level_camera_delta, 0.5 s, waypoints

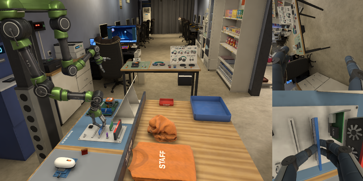R -288 747 1112, 28 96 -4, 95 -28 -15, 0, tips 0 -7 144, 12 9 146, -12 9 146. L -344 501 1893, 45 62 65, -35 78 -51, 126, tips 0 75 145, 12 -74 147, -12 -74 147. Base. Camera 1624, -2 39 92, 100 5 0

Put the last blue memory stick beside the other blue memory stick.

R488483596499432501500t500537472i500468480m500465478 L500500500 B500500500
